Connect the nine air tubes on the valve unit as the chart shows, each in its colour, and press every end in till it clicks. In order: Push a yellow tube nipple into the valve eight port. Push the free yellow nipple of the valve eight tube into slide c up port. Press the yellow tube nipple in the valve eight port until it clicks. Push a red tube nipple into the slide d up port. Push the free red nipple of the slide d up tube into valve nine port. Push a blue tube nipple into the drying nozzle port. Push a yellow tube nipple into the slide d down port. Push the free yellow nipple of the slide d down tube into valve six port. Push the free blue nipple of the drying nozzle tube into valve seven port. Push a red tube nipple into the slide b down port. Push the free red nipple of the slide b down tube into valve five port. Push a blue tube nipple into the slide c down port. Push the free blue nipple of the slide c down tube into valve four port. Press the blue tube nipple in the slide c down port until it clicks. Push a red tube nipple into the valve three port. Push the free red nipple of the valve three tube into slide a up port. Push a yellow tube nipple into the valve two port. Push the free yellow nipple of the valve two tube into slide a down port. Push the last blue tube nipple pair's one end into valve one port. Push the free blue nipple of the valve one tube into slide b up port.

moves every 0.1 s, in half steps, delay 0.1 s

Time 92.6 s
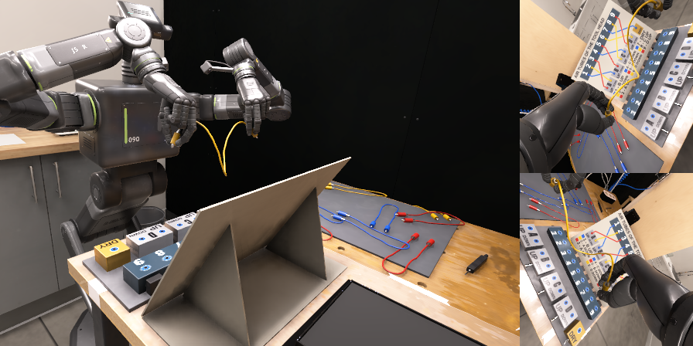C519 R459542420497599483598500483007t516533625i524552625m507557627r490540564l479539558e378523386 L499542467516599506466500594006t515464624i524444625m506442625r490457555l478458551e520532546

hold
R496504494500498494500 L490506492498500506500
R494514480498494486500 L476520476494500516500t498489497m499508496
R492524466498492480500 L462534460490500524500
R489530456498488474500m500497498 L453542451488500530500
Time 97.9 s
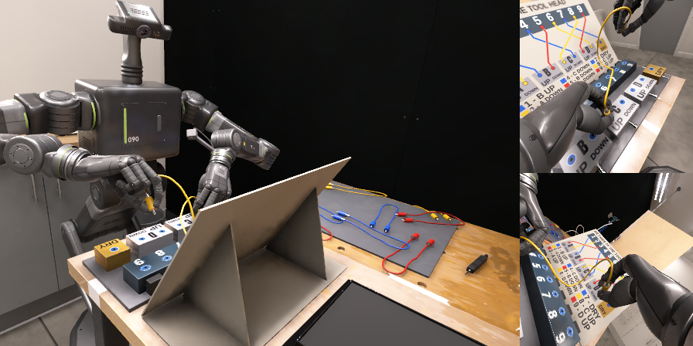C519 R455566387566574485575436513006t516533625i523552625m507557627r490540565l479539559e328546393 L468593436461590480466506594004t516462623i524446624m506442624r490457556l478458551e511578538

L506512494520500516500
L510514496510498522500
L510514504498498518500i498506498m499513495
L508514508488498510500
L502514510488500500500
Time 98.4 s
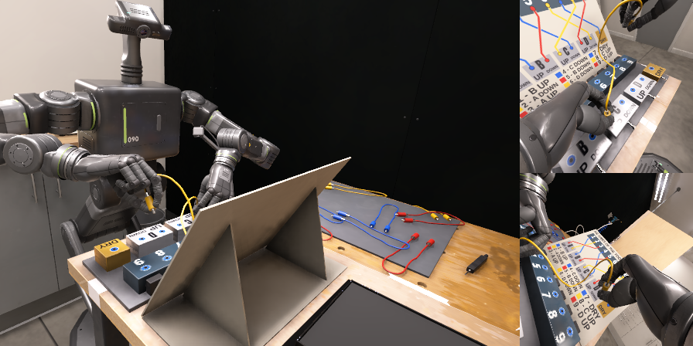C519 R455566387566574485575436513006t516533625i523552625m507557627r490540565l479539559e328546393 L468593435450586487466495594004t516464623i523446624m506443624r490457556l478458551e511576534

L500514508494500492500
L498516504500500490500
L500516504
Lt497478491
hold
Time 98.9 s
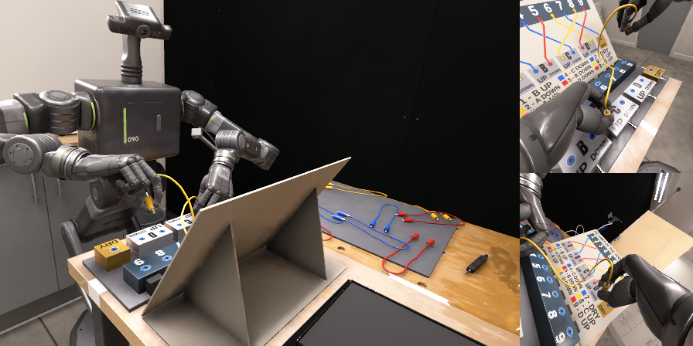C519 R455566387566574485575436513006t516533625i523552625m507557627r490540565l479539559e328546393 L468593436454587482466502594004t516463623i523446624m506442624r490457556l478458551e511578537

hold
L502510504t498489496i499504498m500507497
L502504504t500501500i500501500m500501500
L502502504i500499500m500499500
L500500504t500501500i500499500m500499500
L500498504t500501500i500498500m500498500
R500498504502500500500 L502492504t500502500i500498500m500498500
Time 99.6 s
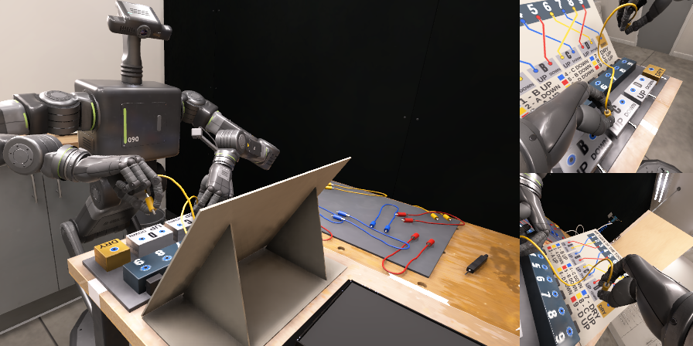C519 R456566387566574485575436513006t516533625i523552625m507557627r490540565l479539559e328546393 L468593436454587483466501594008t516465624i523444625m506441624r490457556l478458551e511578537

R502498504508502506500 L504474504t499508500i500490500m500492500r500501504l500502503
R506498502516506512500 L508452504i500489500m500492501l500501503
R510498504524506518500 L514426504t499505501m500495501r500502507l501502506e518456488
R510500504528506522500 L518408502498496496500t500502501i500498501m500499501l501501503e520444484
R510500502528508522500 L526410494492490486500i500501500r500500503
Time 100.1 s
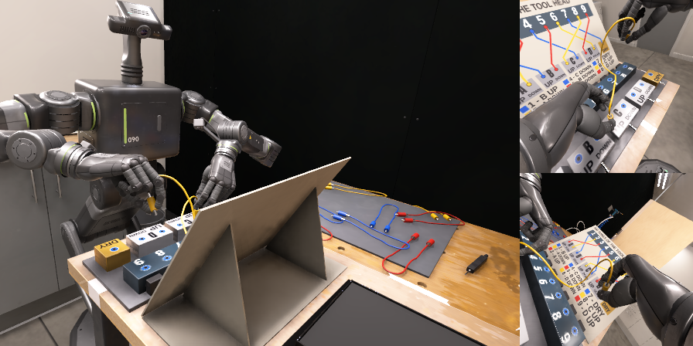C519 R456567387560580491580440505006t516533625i523552625m507557627r490540565l479539559e331546392 L470585436453587483466500594026t515473624i523432625m506432625r490459560l478460554e513573536

R510498502528508522500 L528430484488486478500r500500502l500500502
R508500502528508522500 L530450478486482474500r500500502
R508500502528508522500 L530464476486482472500r500500502
R510502502528508522500 L528476476484482472500l500500502
R510500502528508522500e534492488 L526482474484482472500r500500501
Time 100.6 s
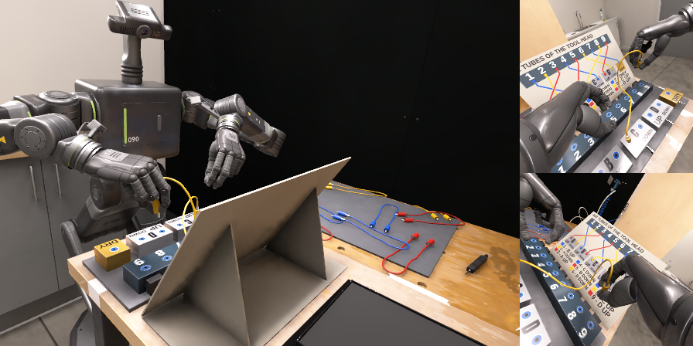C519 R458568388543590510590458486006t516533625i523552625m507557627r490540565l479539559e338546389 L478568431473591470456516588026t515473625i523433625m506432625r490459565l478460558e515563531

R510502502528506522500 L526486474484480472500
R510504502528506522500 L528486474484480472500
R510508502528508522500 L526486474484480470500l501501500
R510514502528508522500 L528488474486482470500
R508526502528508522500 L526488474486482472500e492496476
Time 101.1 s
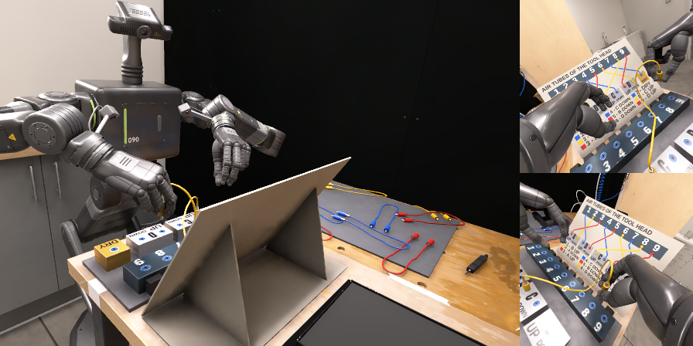C519 R460569389527591532594481472006t516533625i523552625m507557627r490540565l479539559e348545386 L486565423502589455449540576026t515473625i523433625m506432625r490459566l478461559e514562525

R508540502526506520500 L526490476486482474500e492498478
R506552502516504512500 L520490480486484476500e490502478
R502562502506502506500 L518492482488486478500e490504480
R500558502 L514494486490488484500e492504484
R498546502 L512496490492492488500
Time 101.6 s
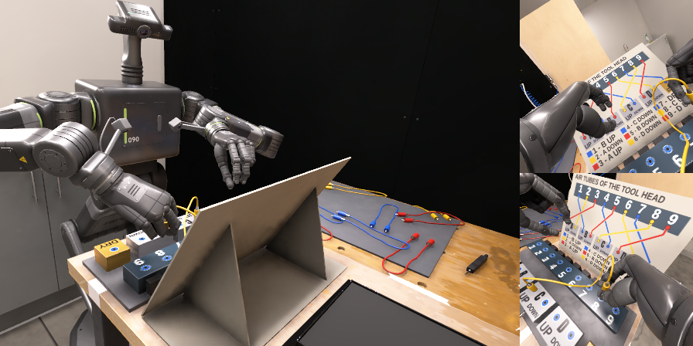C519 R462580389517587547594500466006t516533625i523552625m507557627r490540565l479539559e353548385 L493562416528580447450559563026t515473625i523433625m506432625r490460566l479461559e512562520

R500524502 L508496496496496492500
hold
hold
R500496504
hold
R500500504496504496500
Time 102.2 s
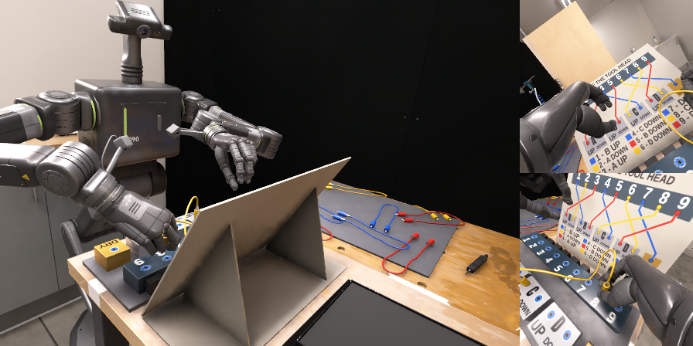C519 R462587389517587546594500466006t516533625i523552625m507557627r490540565l479539559e353550385 L495561414535576445451564559026t515473625i523433625m506432625r490460566l479461559e511562518

R500508506488508490500
R498514510482510486500
R498516512478510484500
R500514512482508488500
R502510508
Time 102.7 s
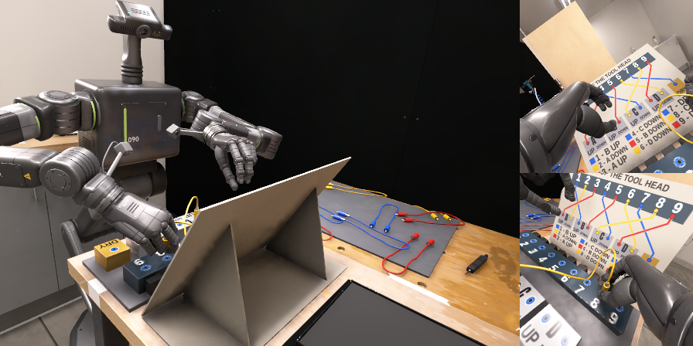C519 R462590390527590535591488461006t516533625i523552625m507557627r490540565l479539559e348550386 L495561414534576445451564559026t515473625i523433625m506432625r490460566l479461559e511562518

R500510504498502498500
R500510502
R500508502
R500504504
hold
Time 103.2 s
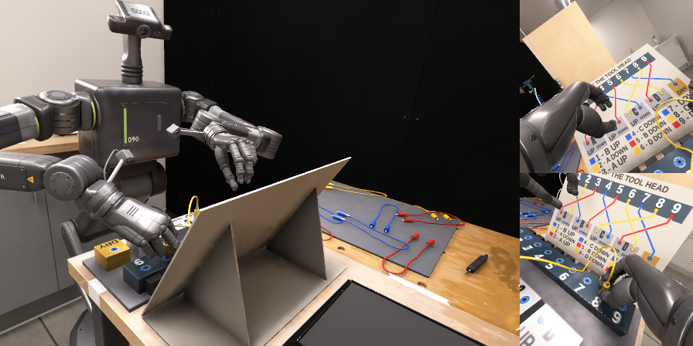C519 R462593390530590531590484459006t516533625i523552625m507556627r490540565l479539559e347551387 L495561414534576445451564559026t515473625i523433625m506432625r490460566l479461559e511562518

hold
hold
R498504504
R496508504t500509497i500498499m499494497
R498510502502500506500t501518494i499494497m499490495r500500498l500500498
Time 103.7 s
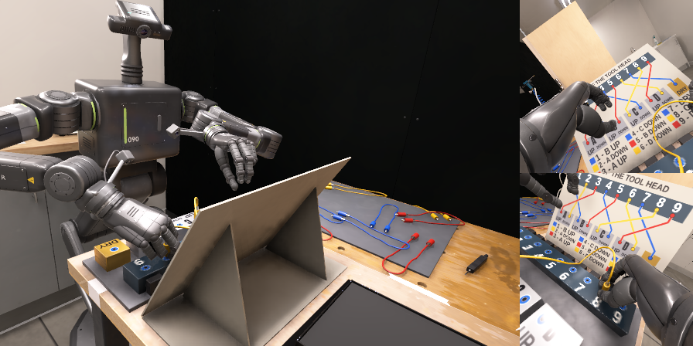C519 R462593390530590531590484459006t516533625i523552625m507556627r490540565l479539559e347551387 L495561414534576445451564559026t515473625i523433625m506432625r490460566l479461559e511562518

R502510502502500512500t502526490i498490495m499485492r500500497
R504512504496500514500t502527489i498491496m499484492l501501497
R502514508486500508500t501526489r500500497
R496514512484500496500r500500497l501501498
R492516512488498486500l500500498
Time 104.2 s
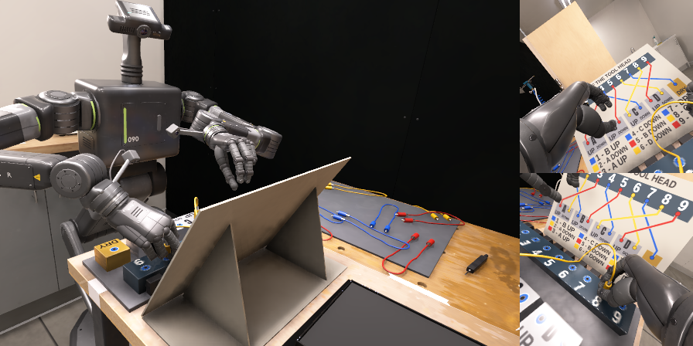C519 R462594390525593528591487460000t519536624i523547623m508556625r490540562l479540556e350551386 L494561414534576445451564559026t515473625i523433625m506432625r490460566l479461559e511562518

R488516508500498480500r500500497l500500498
R488516502512498482500
R492516498522498492500r499501498l500501498
R496516496524500502500
R502516496520500514500e518496494
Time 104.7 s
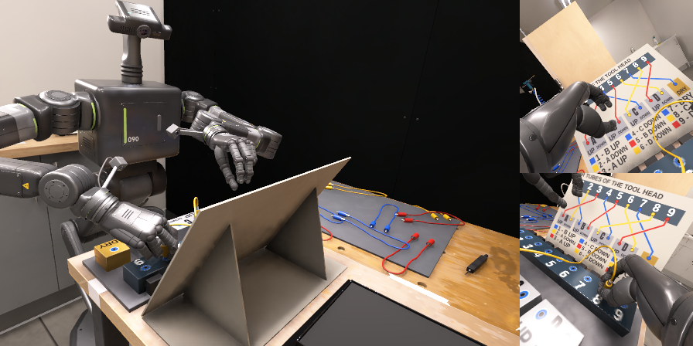C519 R461594390538588529588475460000t519538624i524548623m508557626r490540558l479540553e344552388 L495561414534576445451564559026t515473625i523433625m506432625r490460566l479461559e511562518

R506516498514500522500r500501499l500501499
R508516502504498526500
R506516506492498524500
R502518508484500514500r500501499
R496518510484500502500
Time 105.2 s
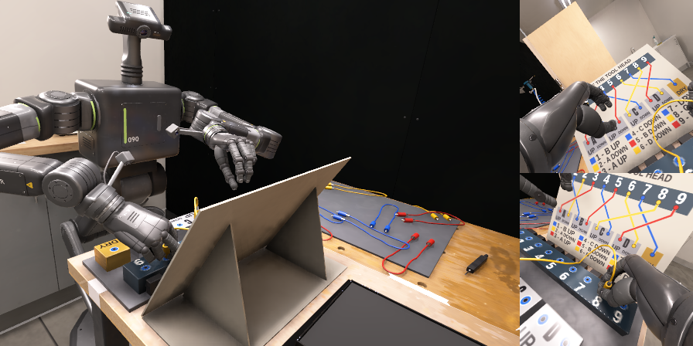C519 R462594390526590536591490459000t519537624i523547623m508555624r490542557l478542551e350550386 L494561415535576445452564559026t515473625i523433625m506432625r490460566l479461559e511562518

R492520508492500494500
R490520504502500492500
R492520502506500496500
hold
hold
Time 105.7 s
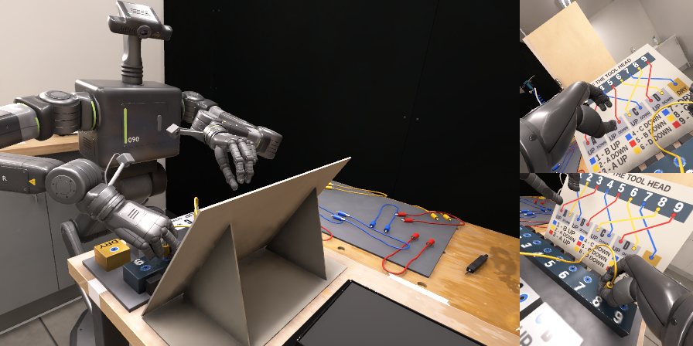C519 R463594390531590530590482460000t520538624i524548623m508555624r490542556l478542551e347551386 L495561414534576445451564559026t515473625i523433625m506432625r490460566l479461559e511562518

R494520504502500504500
hold
hold
R494510504
R494502504
R496500504
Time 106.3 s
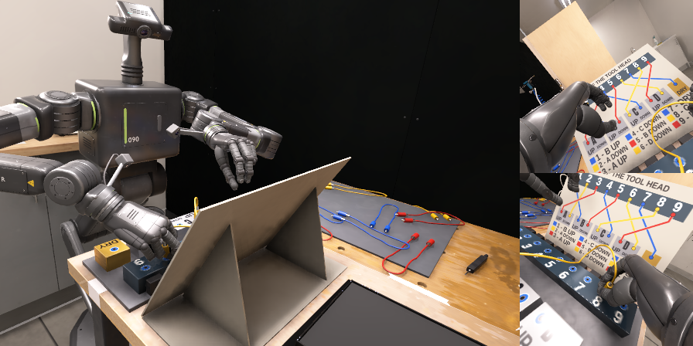C519 R462594390532590530590482460000t520538624i524548623m508555625r490542556l478542551e347551387 L495561414534576445451564559026t515473625i523433625m506432625r490460566l479461559e511562518

hold
hold
R496500504t499523490r500501500
R496498504t498515494i499499499m498491496r500500502l500499501
Rt497500499i500510502m499502499r500498506l501499502
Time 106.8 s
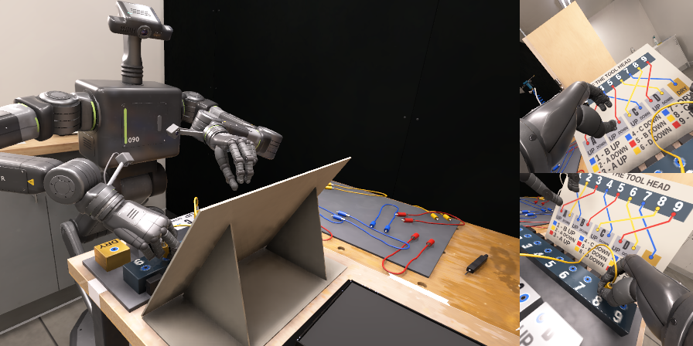C519 R462594390531590531590483460000t519538624i524548623m508555625r490543556l478542551e347551387 L495561414534576445451564559026t515473625i523433625m506432625r490460566l479461559e511562518

Rt496490501i501515502m498510500r500498505l501498507
Rt496488501i501517502m499511500r500499507
Rt496487501i500511500m499509500
Rt497490500m500503500r500499503l500499502
Rt497492500r500500502
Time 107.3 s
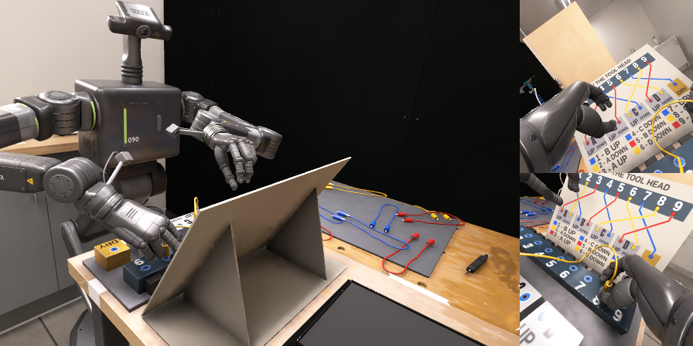C519 R462594390530590531590484460021t516530624i524566626m507567625r490541564l479540558e347550387 L494561414534576445452564559026t515473625i523433625m506432625r490460566l479461559e511562518

Rl500500501
R498498500506498502500
R496494494516492502500
R498488490526488502500t498496501
R498484490528488502500t499499501
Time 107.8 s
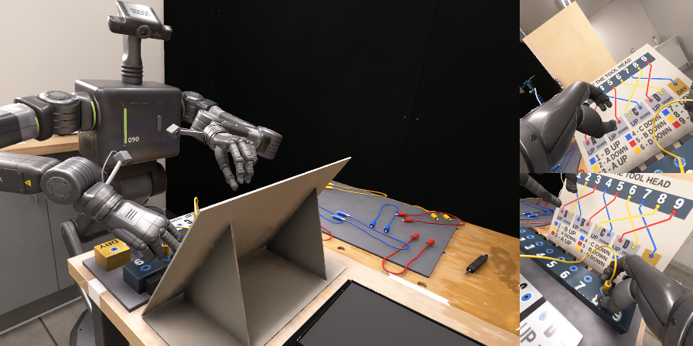C519 R461593390528589536591487461029t514523624i524567625m507567625r490541566l479539559e347550386 L495561414534576445451564559026t515473625i523433625m506432625r490460566l479461559e511562518

R500486494522490502500t501503500
R500490498512494500500t502505500
R500494502504498500500
hold
Rt500505500i500496500m500495500
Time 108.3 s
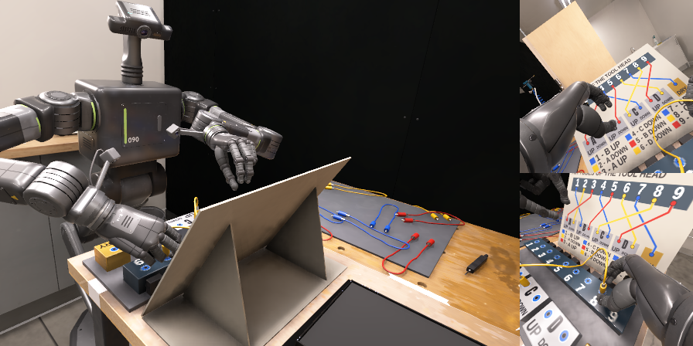C519 R461591388525582552594493466026t515526624i524567625m507567625r490541566l479539559e350552386 L495561414534576445451564559026t515473625i523433625m506432625r490460566l479461559e511562518

Rt500505500
Rt500505500i500496500m500495500
Rt500505500i500496500m500495500
Rt500505500i500496500m500495500
Rt500505500i500496500m500495500
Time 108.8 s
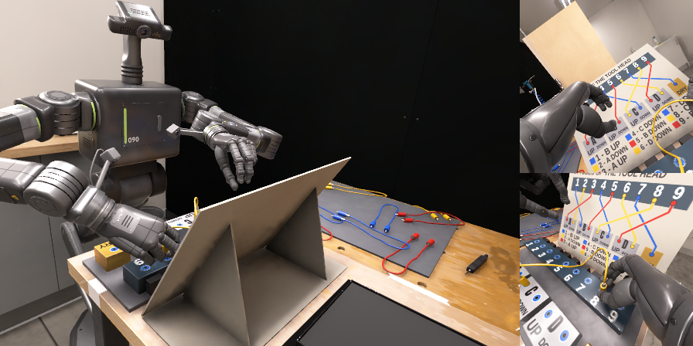C519 R461591388525582552594493466014t515532625i524562625m507561625r490541566l479539559e350552386 L495561414534576445451564559026t515473625i523433625m506432625r490460566l479461559e511562518

Rt500502500i500496500
Rt500503499i499500500m500498499
Rt500509497i499498499m499496498r500500498l500500499
Rt501514495i499496498m499494497r500500497l500500497
Rt501514495i499494498m499493497l501500497
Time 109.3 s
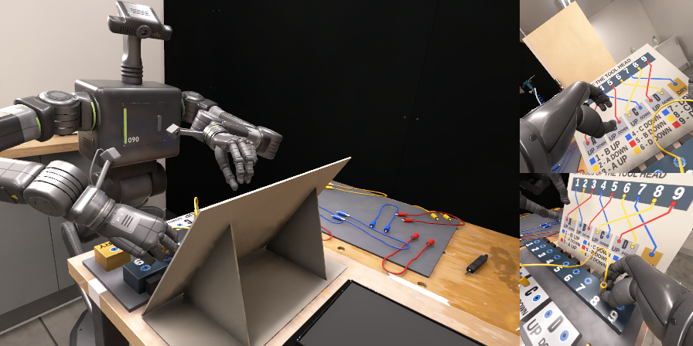C519 R461591388525582552594493466009t515535625i523560625m506558626r490541566l479539559e350552386 L495561414534576445451564559026t515473625i523433625m506432625r490460566l479461559e511562518

Rr500500497
Ri499494498r500500497l501501498
Rm500493497l500500498
Rr500500497l500500498
Rl500500498
Rr500500497l500501498
R500498504498500502500t501515495i499492498m500491496l500501498
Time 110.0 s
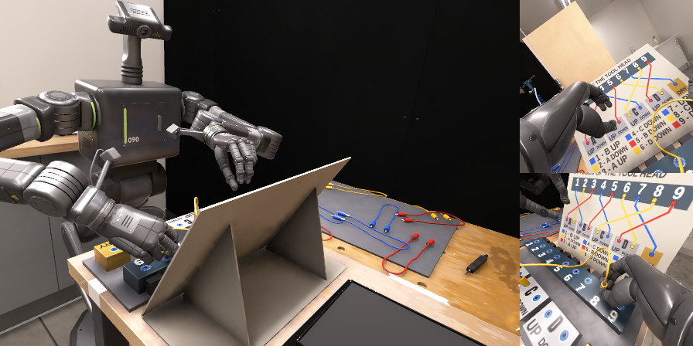C519 R461591388525582552594493466007t515537624i523559625m506558625r490540560l479540554e350552386 L495561414534576445451564559026t515473625i523433625m506432625r490460566l479461559e511562518

R502504506494500510500t502522491i498489496m499488494r499501498
R504510508490500518500t502523491i498489496m499487494l500501499
R506514508492500520500t502523490i498489495m499487493l500501499
R506514506498500518500i498488495r500501499
R504514506494500514500e520488496
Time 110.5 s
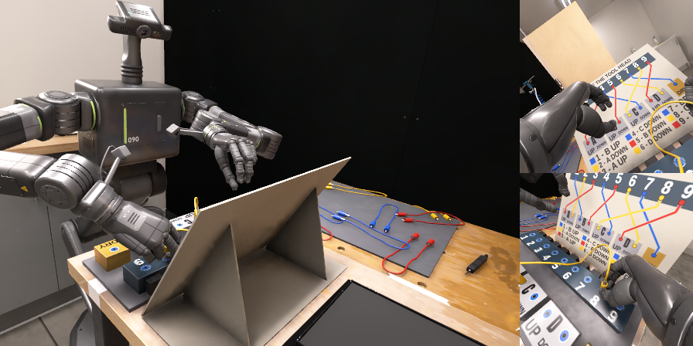C519 R462592389517586547594500466005t515538624i524559625m505557625r490541557l478541552e353550385 L495561414534576445451564559026t515473625i523433625m506432625r490460566l479461559e511562518

R502516510486500508500
R496516512484500496500r500501499
R490518510488498486500
R486520506500498480500
R488522500512498482500t499521491
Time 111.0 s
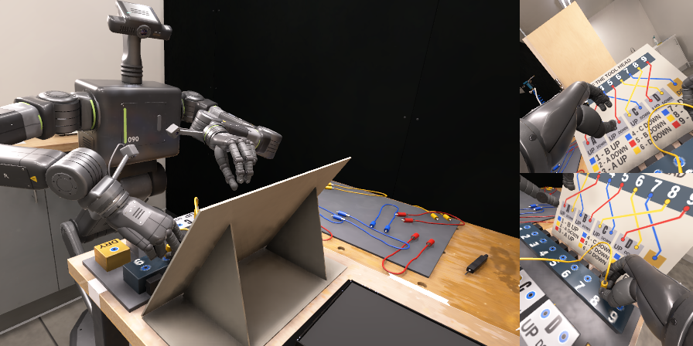C519 R462592389517590539594497466005t517538623i524559625m505557625r490542556l478542551e353548385 L494561414534576445451564559026t515473625i523433625m506432625r490460566l479461559e511562518

R492522496522500492500
R498520494524500502500
R504514494520500514500
R508514496512498522500
R510514502500498526500
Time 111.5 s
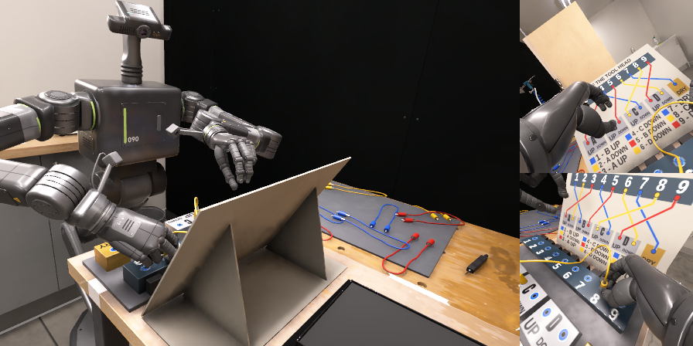C519 R461593389522582552594496465005t516538623i524559625m505558625r490543556l478542551e351552386 L494561415535576445451564559026t515473625i523433625m506432625r490460566l479461559e511562518

R510512506488500522500
R504512508482500510500
R500512510484500498500
R496516506494500492500
R494518502502500490500t498524491m501488495
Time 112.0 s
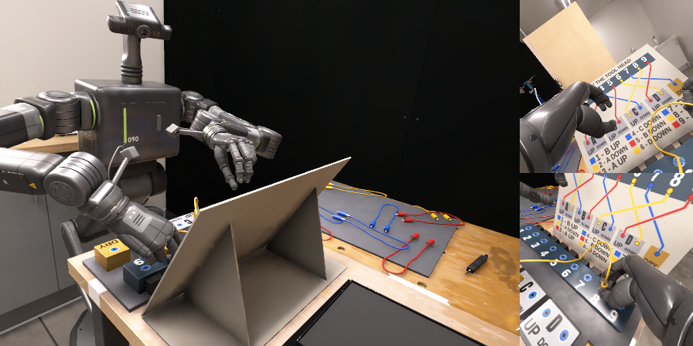C519 R462593389513588545594504466005t516536624i524557624m505556624r490543556l478542551e355549385 L494561414534576445452564559026t515473625i523433625m506432625r490460566l479461559e511562518

R496518502504500494500
hold
hold
R500510506t499518493i498493497m499491496
R500504506t499506498i499498499m499497499
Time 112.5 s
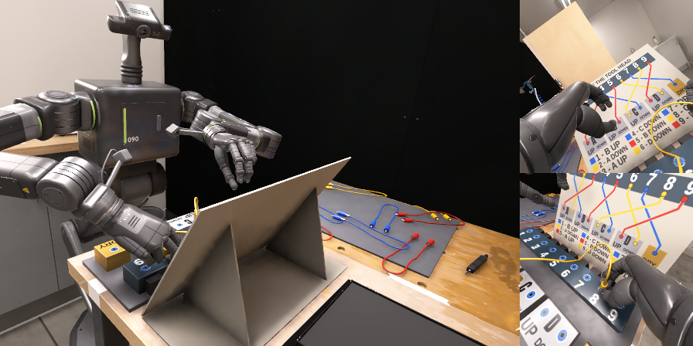C519 R461593388518587546594499465006t516536624i524557624m507557625r490543556l478542551e353550385 L494561414534576445452564559026t515473625i523433625m506432625r490460566l479461559e511562518

R500502506t500499500i500501500m500501500
R500500506t500499500i500501500m500501500
R500498504t500498500i500501500m501503500
R500494504t500498500i500502500 L500496508500498502500
R498488502t500494500i500506500m500508501r500499501l500499501 L510492534504494506500
